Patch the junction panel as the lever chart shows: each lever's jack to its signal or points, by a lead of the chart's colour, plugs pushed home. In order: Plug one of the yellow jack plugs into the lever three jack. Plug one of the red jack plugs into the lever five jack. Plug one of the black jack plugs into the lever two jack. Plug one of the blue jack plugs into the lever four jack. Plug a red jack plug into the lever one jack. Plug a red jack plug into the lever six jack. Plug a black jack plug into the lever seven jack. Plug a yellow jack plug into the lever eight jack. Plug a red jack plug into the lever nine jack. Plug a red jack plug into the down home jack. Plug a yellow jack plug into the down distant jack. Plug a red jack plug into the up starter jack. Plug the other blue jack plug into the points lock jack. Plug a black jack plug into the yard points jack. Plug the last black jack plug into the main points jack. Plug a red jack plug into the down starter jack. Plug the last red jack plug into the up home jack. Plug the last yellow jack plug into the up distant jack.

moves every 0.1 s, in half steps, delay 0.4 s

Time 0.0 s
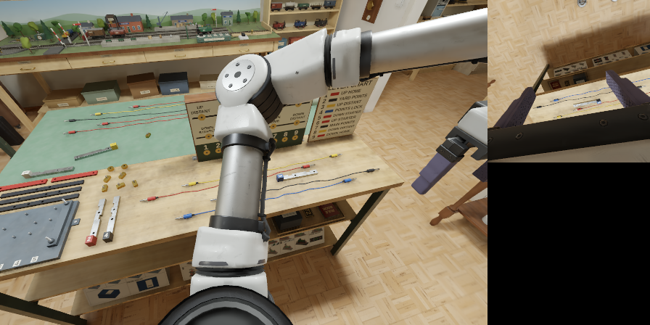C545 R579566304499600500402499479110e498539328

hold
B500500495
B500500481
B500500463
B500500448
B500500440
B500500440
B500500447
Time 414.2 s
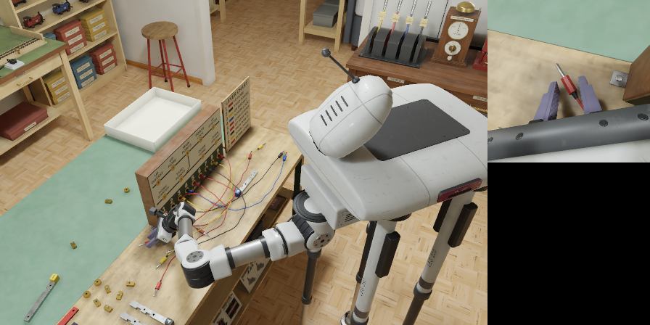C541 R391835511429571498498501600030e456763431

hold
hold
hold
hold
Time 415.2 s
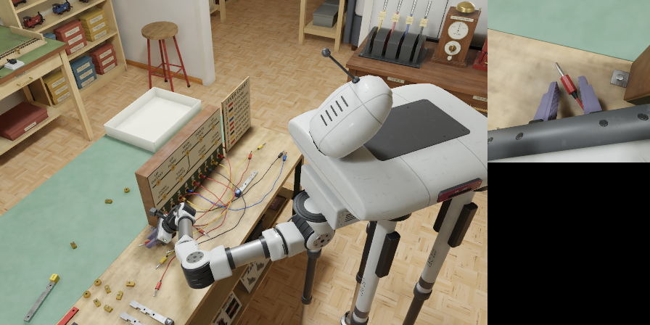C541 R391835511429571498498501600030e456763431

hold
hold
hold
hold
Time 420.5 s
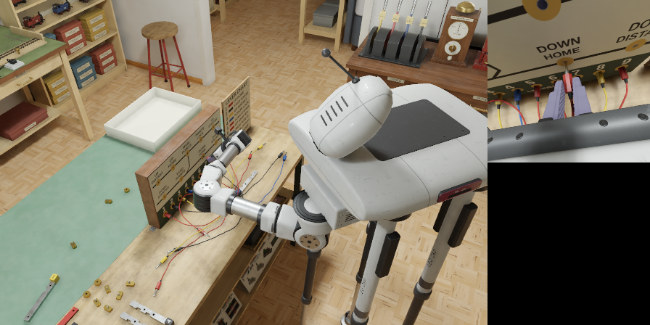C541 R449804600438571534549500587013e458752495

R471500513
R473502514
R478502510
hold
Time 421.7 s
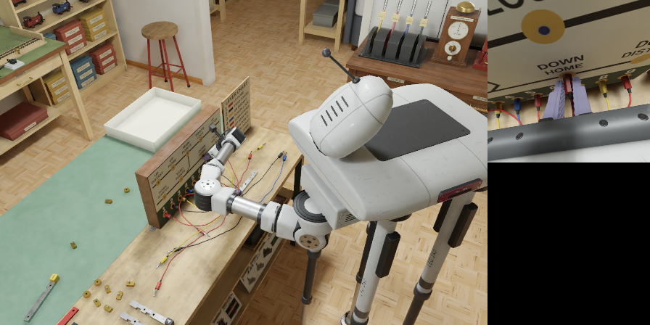C541 R444803603439572534549500587013e459752496

hold
hold
R498500500500500502500
R502498498
R513486494
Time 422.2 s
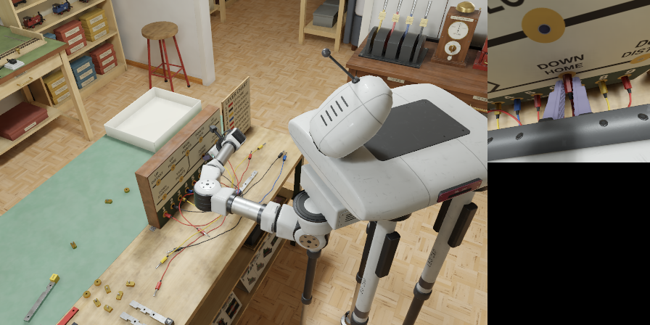C541 R444804603439571534549500587013e459752496

R523472486
R535452463502494500500e493464481
R535444435500484500500e491458472
R506468404500468500500
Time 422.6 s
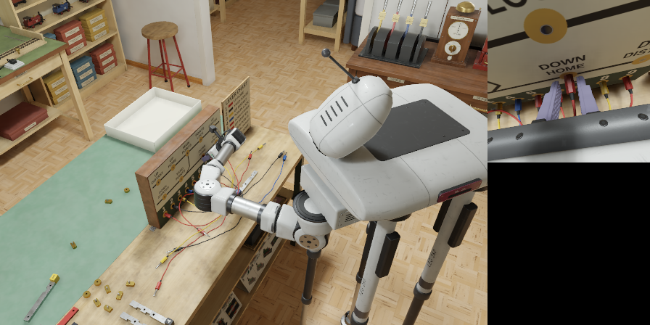C541 R444803603439571534549501587025e459752496

R470504381500452500500
R449528370500444498500
R445534369498444500500e485498447
R447534369498444500500e490474452
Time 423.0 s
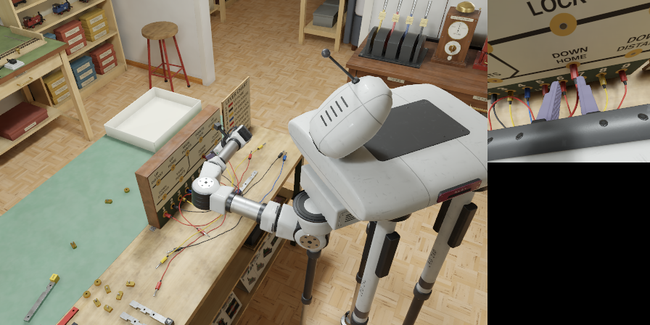C541 R450795595437571531545500590025e458746492

R447532369498442500518e494454452
R447532369498442500500e498448453
R447532371498444500500e501448456
R447530371500444500500e499470449
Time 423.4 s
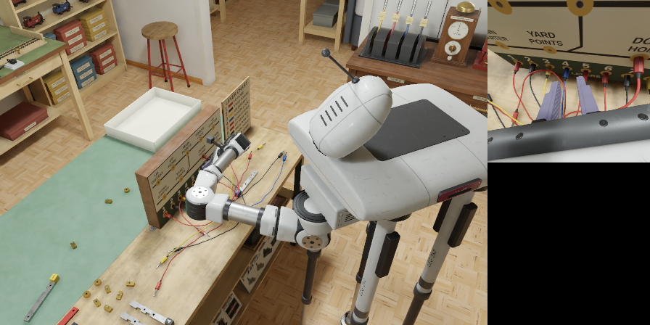C541 R442798569430571507510500600025e454746481

R447530371500444500500e495494444
R448534374498444498500e498490451
R450536376498446498500e500494453
R453542382498450500500
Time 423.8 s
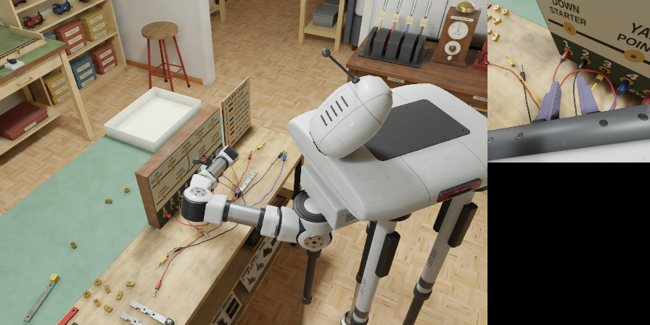C541 R431804542432570479470500595031e453736471

R458558391500456500500
R464570411500466500500
R473572434500478500500
R483556459500488500500
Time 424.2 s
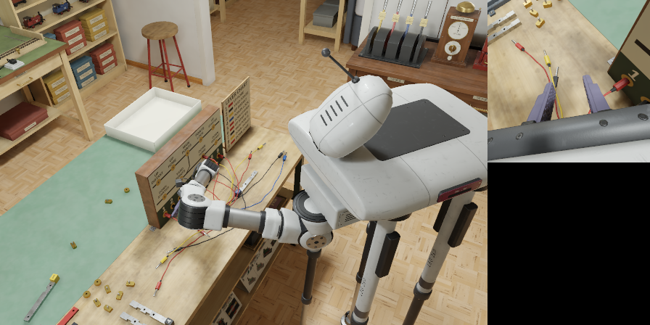C541 R421811515446571454435500576043e453734460

R490536474500492500500
R496516489
hold
hold
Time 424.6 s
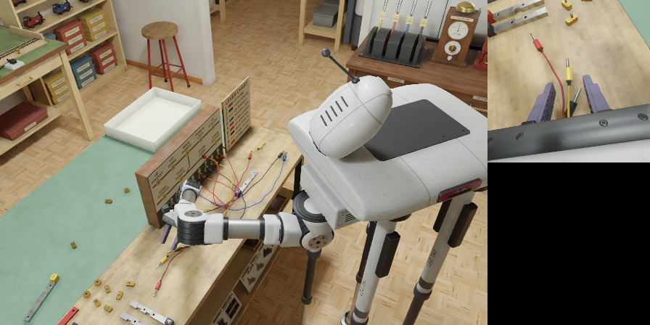C541 R414823497459571442418500558043e452742451

R500500500500502500479
R496502497500504500500
R495504495500506500500
R495506493500508500500
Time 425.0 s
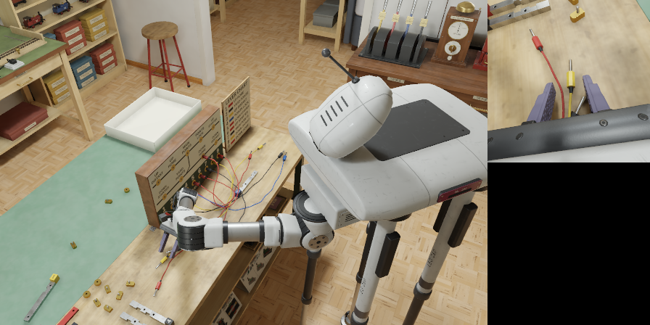C541 R412830492462571440415500553043e451745450

R495506493500508502500
R495506493500508502500
R495506495500508500500
R495506495500508500500
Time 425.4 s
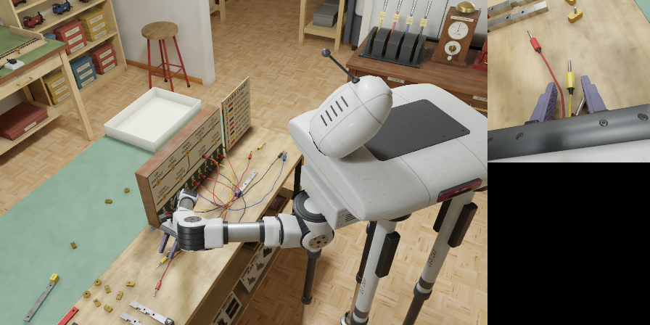C541 R411830491460571441417500556031e452745450

R495506495500506500500
R497508495500504500500
R498510498
R500512500
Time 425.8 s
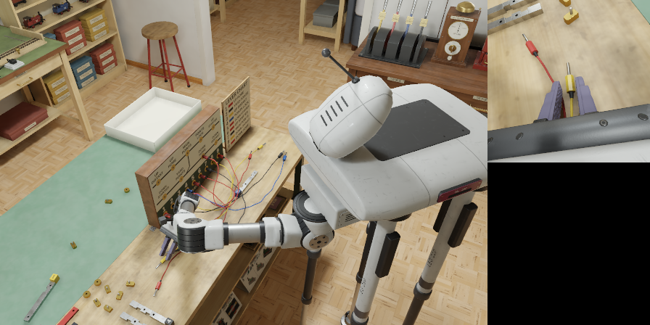C541 R410831490457570444421500561022e452745448

R500512500
R500512500
R500512500
R500500500
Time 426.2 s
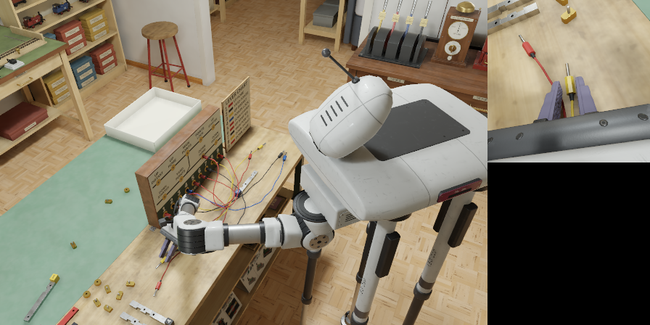C541 R410833489455570445422500563022e452745447

hold
hold
hold
hold
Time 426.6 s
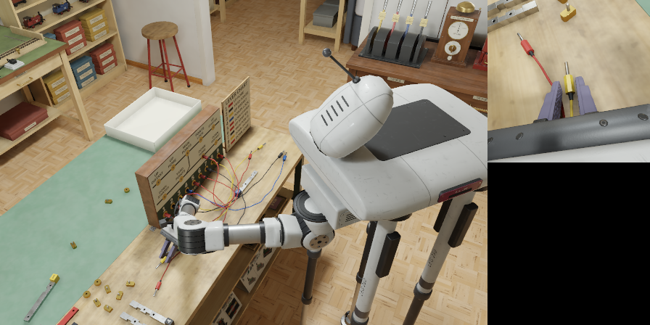C541 R410834489455570444422500563022e452747447

hold
R500500500502500500477
hold
R500500500500500500500
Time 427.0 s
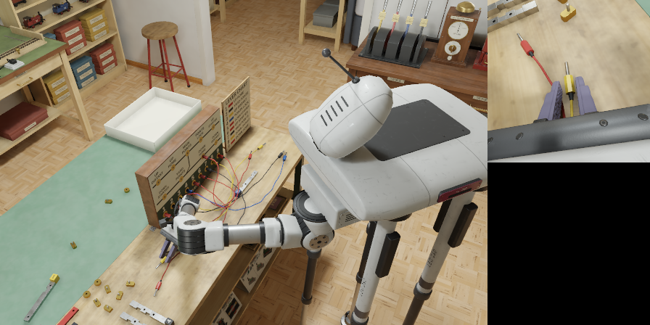C541 R410834489455570445422500563022e452746447

hold
hold
hold
hold
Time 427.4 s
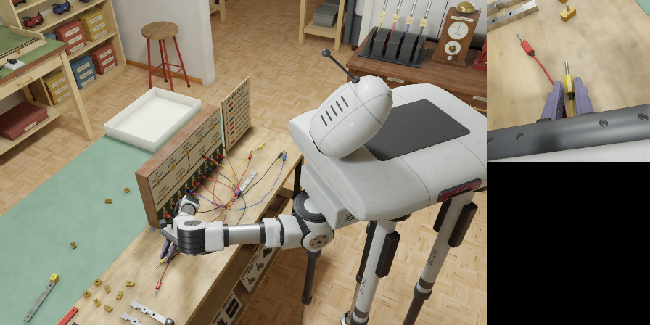C541 R410834489455570445422500563014e452746447

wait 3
R498484500
R500464502
R505434509500502500500
R514416523500508500500
R529426554498516502500
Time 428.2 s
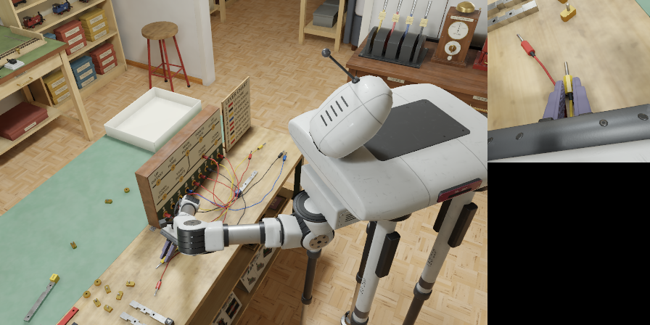C541 R410834489455570445422500563013e452746447

R544448585498522502500
R552464602495526503500
R554468602497528504500
R554470602497530504500
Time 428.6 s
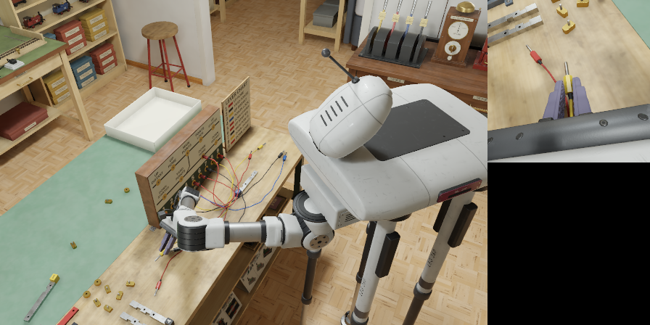C541 R411822492454570446424500565013e453738445

R556470603498530502500
R556470603498528502500
R556470603499528504500
R553470604499530504500
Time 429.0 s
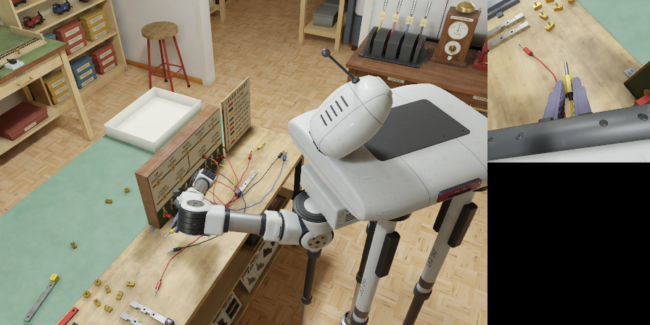C541 R421813511443568454437500578013e453734457

R553470604499530504500
R553470604500528502500e524484573
R556470603500530502500
R556470603499530504500
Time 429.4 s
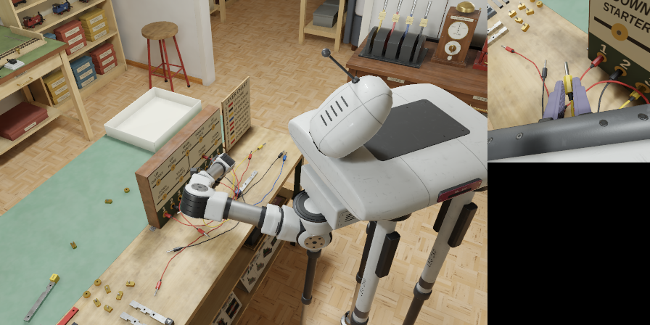C541 R431807531434567465453500588013e454732472

R555470605499530504500
R557472607499530504500
R557474607501530504500
R557480605501530504500
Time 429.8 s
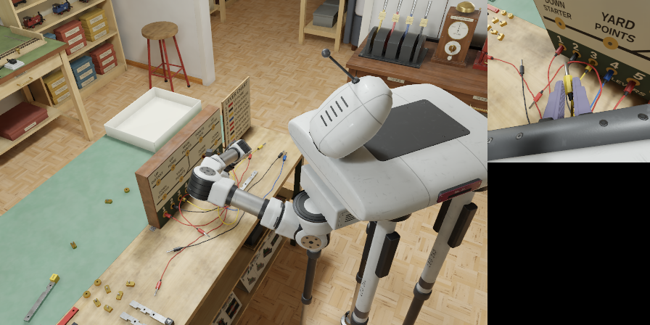C541 R444800556426565481475500597013e459729488

R557488607501530504500
R558498609501532504500
R556506609502532502500
R555516609502532502500
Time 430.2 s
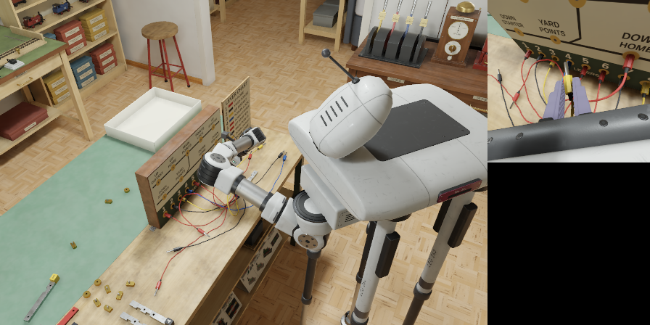C541 R455794578422562497497500600013e466728502

R543524605501534504500
R510538585502536502500
R476548559502534500500
R464542532502526500500
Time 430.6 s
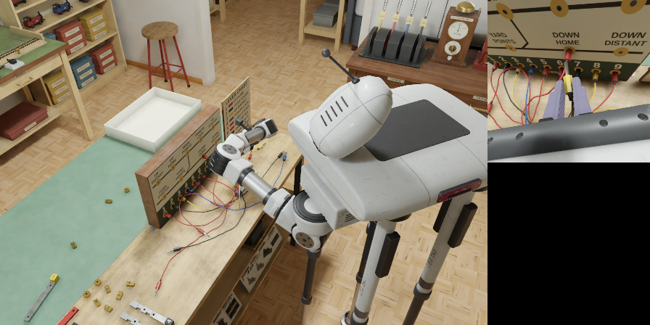C541 R467793601422560515519500598013e475731516

R473528518502518500500
R485514506e493502495
Re498494498
hold
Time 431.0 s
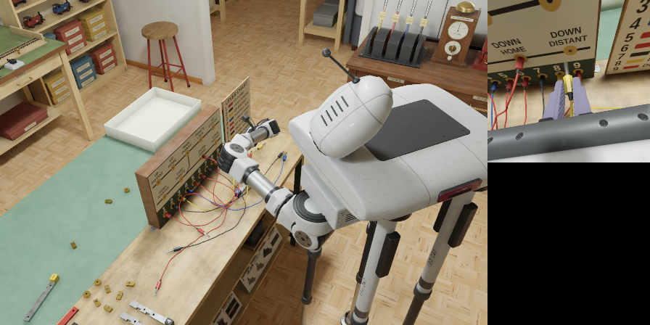C541 R470800620426559534542500591013e479737522

R500500500
hold
hold
R493496503
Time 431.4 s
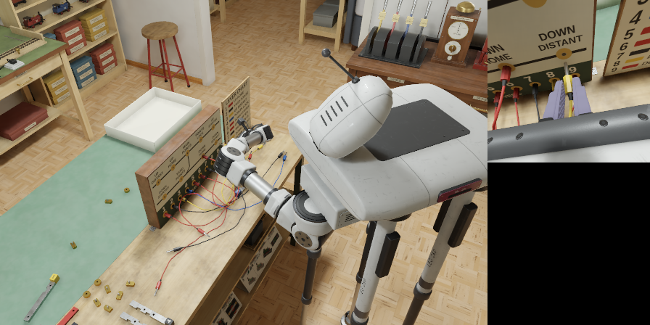C541 R467803622429558540549500587013e477738520

R485494508
R480496509498500500500
R480500509
R486500508
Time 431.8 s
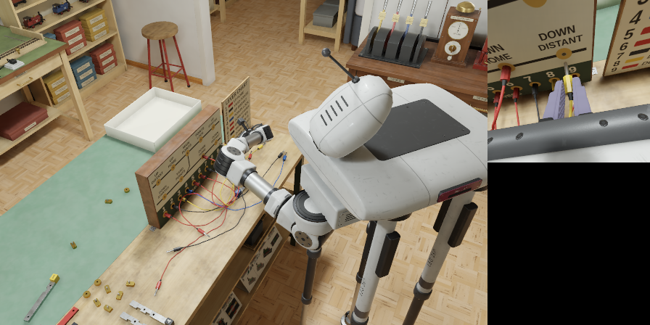C541 R467803622429558540549500587013e477738520

R489500506
hold
hold
R498500500
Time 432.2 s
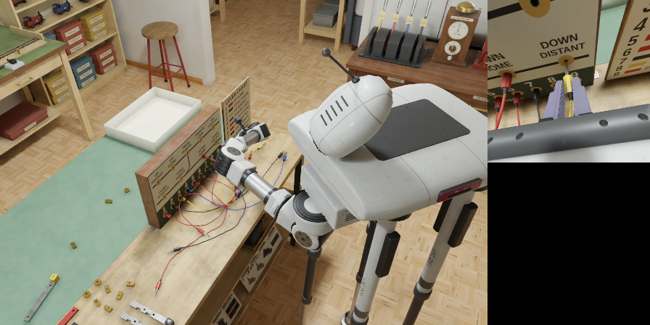C541 R463803623429559539549501587013e477738520

hold
R498500502
R491500505
R485500508
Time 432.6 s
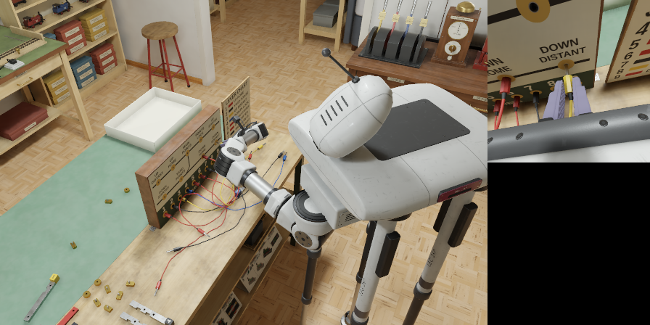C541 R462803624429559540549500587013e477738521

R480500511
R476500512
R476502512
R471502513
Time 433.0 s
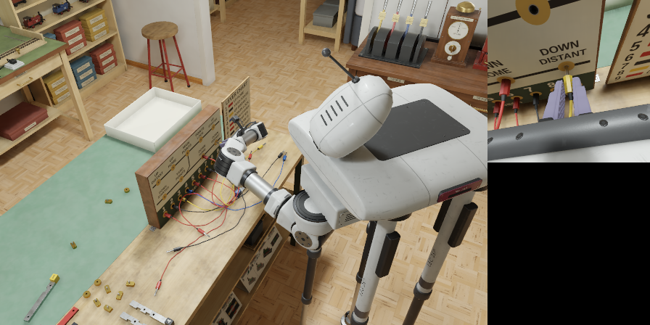C541 R461803625430559540549500587013e477739521

R471502513
R476502510
hold
R483500507
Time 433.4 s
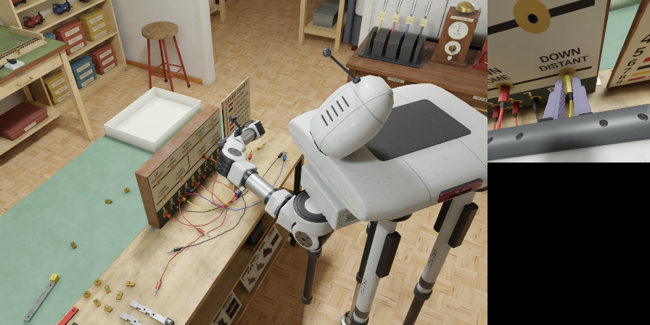C541 R458803627430560539549500587013e478740521

R489500502
R498500500
R498500498
hold
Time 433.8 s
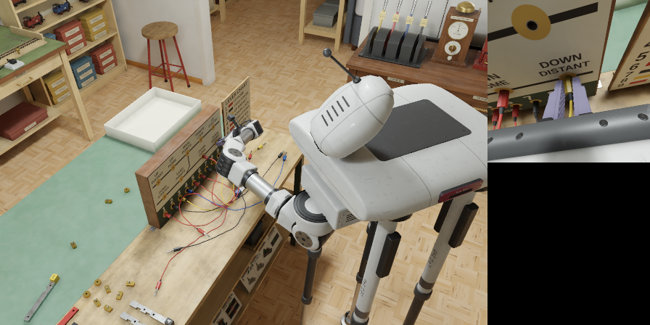C541 R457803627430560539549501587013e478741522

hold
hold
hold
hold
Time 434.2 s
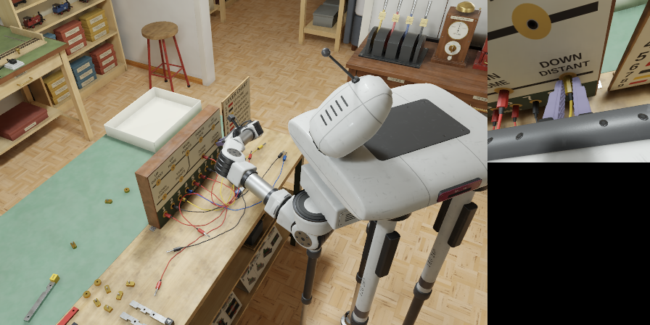C541 R457803627430559540549500587013e477740521

R498500498500498500513
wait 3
R502500500
hold
R502498500
R511486494
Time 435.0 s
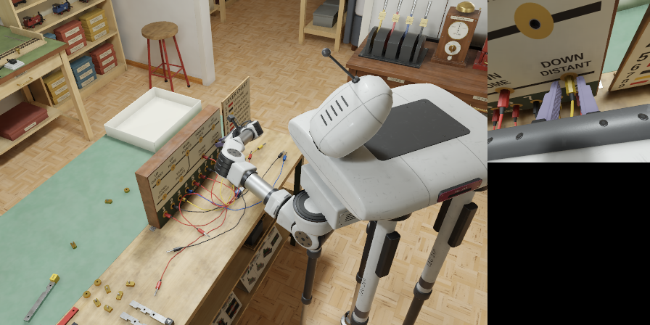C541 R456803627429559539549500587026e477740521

R523472486
R536450466
R542438444
R521450412498502498500e463440433
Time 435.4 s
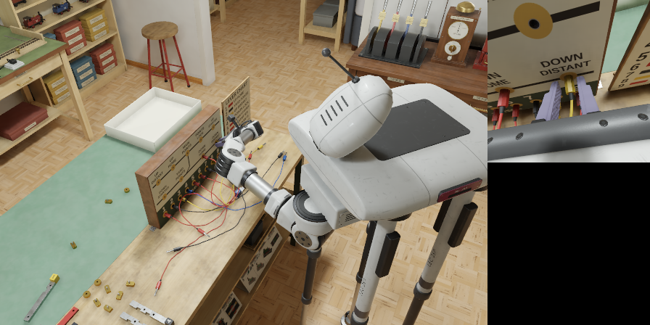C541 R457802627429559539549500587026e477740521

R493478387497502495500e452442411
R473496374497502493500e441466393
R469506373497502493500e436500386
R469516375497500493500
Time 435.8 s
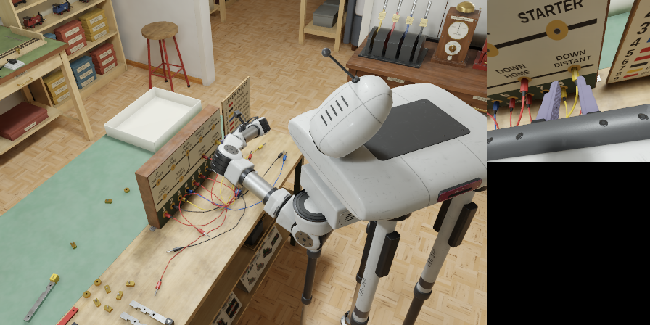C541 R465792618430559540549500587026e475733517

R468524377497500493518
R468534379495502495500
R470542379495502495500e478496391
R471550382497500495500e484500392
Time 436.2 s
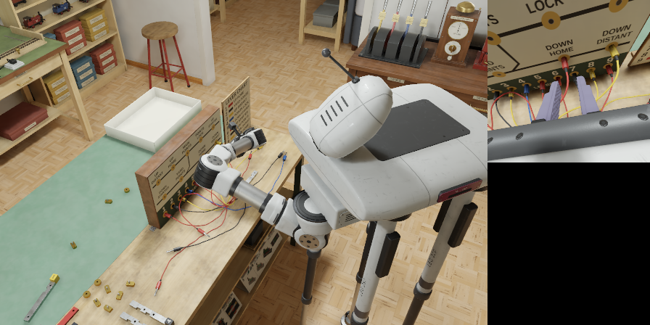C541 R460791595432562540550500586026e463726495

R471552384497500495500e490506393
R471554385497502495500e496510392
R470558387497502495500e502512393
R474566392497500495500e505520399
